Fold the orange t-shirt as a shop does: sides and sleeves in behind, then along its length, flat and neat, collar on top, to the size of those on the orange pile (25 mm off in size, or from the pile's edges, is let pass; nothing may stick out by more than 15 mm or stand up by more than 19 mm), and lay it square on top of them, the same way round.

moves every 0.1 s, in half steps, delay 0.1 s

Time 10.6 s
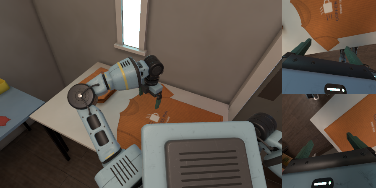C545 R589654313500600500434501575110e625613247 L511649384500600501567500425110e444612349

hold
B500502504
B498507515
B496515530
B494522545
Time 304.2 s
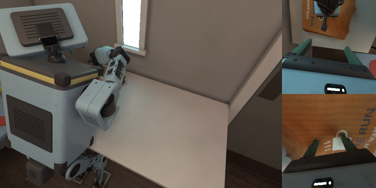C545 R419709493500600500523500597075e469623443 L385651504521597489454500411108e307624481

R500472500
R500462500500500500503
R500454500501502503500
R498448499502504505505
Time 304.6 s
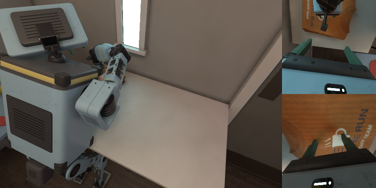C545 R419702493500600500523500597078e470619442 L385651504521597489454500411108e307624481

R498442499503506511500e526460487
R501438498505506515504
R503436495506508517500
R504436493506508517505
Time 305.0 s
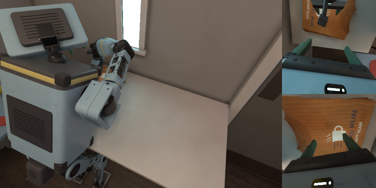C545 R419689493491600503528499596086e475611440 L385651504521597489454500411108e307624481

R508436491506508517500
R510438490506508517505
R512438486506508517500
R514438483506510517505
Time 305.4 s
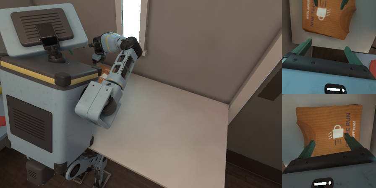C545 R421675491479597509534498594096e486604434 L385651504521597489454500411108e307624481

R517436482505510516500e549468463
R518438480505508516504
R520444481505506515500
R520450481505506515503
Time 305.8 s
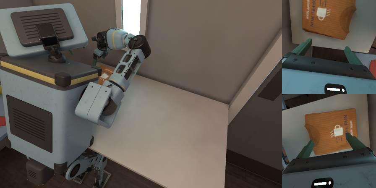C545 R425661487467593516541499591105e497598427 L385651504521597489454500411108e307624481

R517456482505506512500
R515462486503506511500
R511470488502504508500
R510478490502502505500
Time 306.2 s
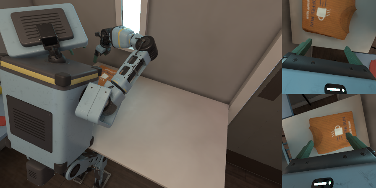C545 R428652483460589520545500589108e506595420 L385651504521597489454500411108e307624481

R506488494501502503500
hold
hold
hold
B497500500
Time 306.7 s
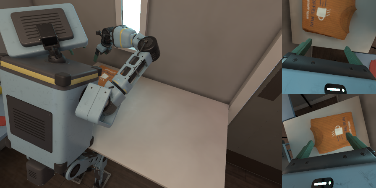C545 R429650482459589521546500589108e508595417 L385651504521597489454500411108e307624481

B489501500
B478503500
B466504500
B455505500
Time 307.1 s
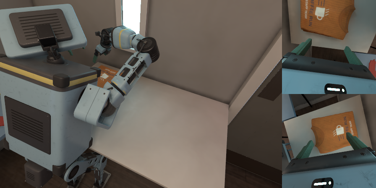C545 R428651479458589521546501589108e506595413 L383651500521597489454499411108e305624477

R498498495 B447506500
B441507500
B437508500
B436508500
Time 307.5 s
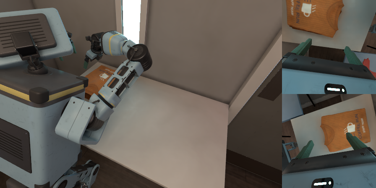C545 R417650458459589521546500589108e496595394 L372651480521597489454500411108e294624457

B436507500
B439507500
B444507500
B452506500
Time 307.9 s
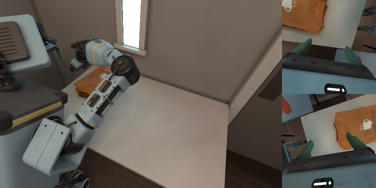C545 R404650433459589521546500589108e482595369 L359650455521597489454500411108e281624432

B461504500
B471503500
B482502500
hold
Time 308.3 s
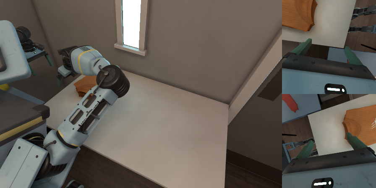C545 R395650417459589521546500589108e474595353 L350650438521597489454500411108e273624416

hold
hold
hold
hold
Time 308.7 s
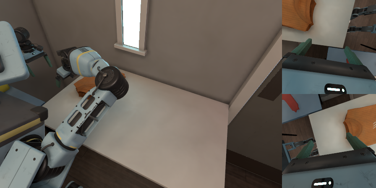C545 R395650417459589521546500589108e473595351 L350651438521597489454500411108e272624415

hold
hold
hold
hold
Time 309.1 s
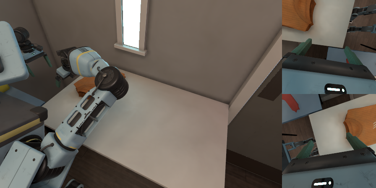C545 R394650416459589521546500589108e473595351 L350651438521597489454500411108e272624415

hold
hold
R497500501
R495502502501498503500
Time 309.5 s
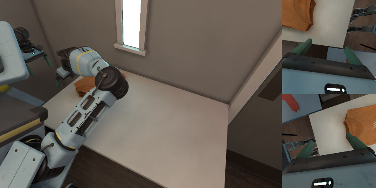C545 R394650416459589521546500589108e473595351 L350651437521597489454500411108e272624415

R489504503503494506500
R483504502506492510500e503508502
R477504503506490513500e502504501
R473506503508490514500e503508502
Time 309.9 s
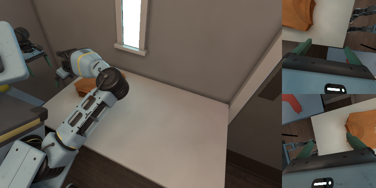C545 R391651416453585522542500591108e473596352 L350651438521597489454500411108e272624415

R469506506511488518500e504514505
R466504508514486520500e503516506
R465504510518488522500e506520506
R462502511518488524500e505522507
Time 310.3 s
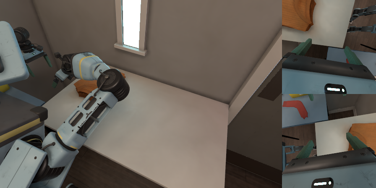C545 R384652418440576524533497594108e474598353 L350651438521597489454500411108e272624415

R464500514522490526500e508526507
R465498517525492528500e508528507
R471498518526496526500e508530507
R476494521529500526500e509528505
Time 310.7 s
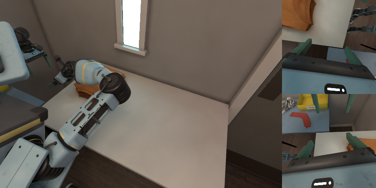C545 R376652421425558531528486595108e475604355 L350651438521597489454500411108e272624415

R481492526532504525500e505530507
R488498530533508523500e508532507
R498502531533514519500
R510498535535520515500
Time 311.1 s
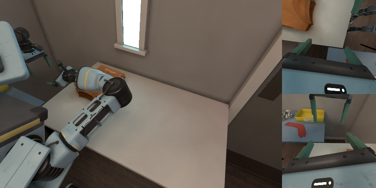C545 R373651427418535545536470589108e476610356 L350651438521597489454500411108e272624415

R519508536534524513500e506538506
R528512536533528507500e506544506
R539518536530534501500e508540502
R550524533527538497500e506536501
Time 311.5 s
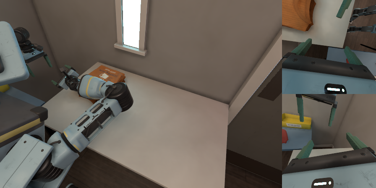C545 R377653435427515566554453570108e478618357 L350651438521597489454500411108e272624415

R558534528523540492500e503536502
R563540522520542486500e501536503
R571546517516544479500e502536501
R575552510509544475500e503536499
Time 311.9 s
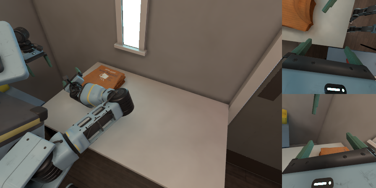C545 R390661440451507587566438542108e479625357 L350651438521597489454500411108e272624415

R578554501506544473500e503534499
R578558492502544469500e500534500
R576558483496542466500e501530498
R573556477495538465500e498528499
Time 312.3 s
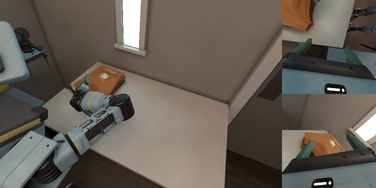C545 R407673440484511598561423519108e480633357 L350651438521597489454500411108e272624415

R570556471490536465500e501528498
R567552467488534465500e498526499
R562546464487530467500e500524496
R554540462486526469500e500522496
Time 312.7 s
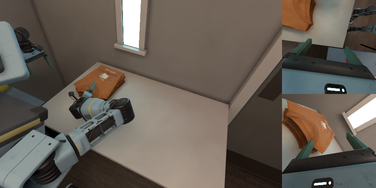C545 R422684433514518597541410511108e480639356 L350651438521597489454500411108e272624415

R548538460485524471500e499522497
R542534462485522473500e498520499
R538526466486518476500e499516497
R531522469487514479500e499512497
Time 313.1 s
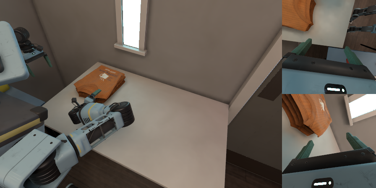C545 R433692425534523591523404516108e480644355 L350651438521597489454500411108e272624415

R525518473488512484500e498510499
R516512479491510488500e498510499
R511508485493506492500
R507504492498504496500
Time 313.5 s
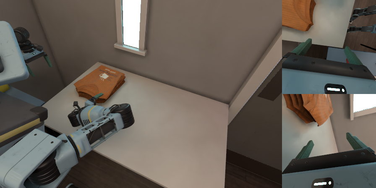C545 R438695419544526586513403522108e480646355 L350650438521597489454500411108e272624415

R504502498499502497500
hold
hold
hold
R498506503
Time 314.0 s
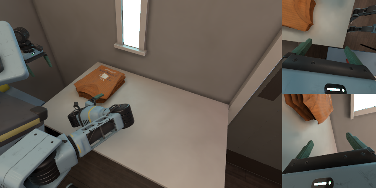C545 R438696419546526585512403523108e480646355 L350651438521597489454500411108e272624415

R497510510500500500491
R494516515
R492518518499500502490
R491522520
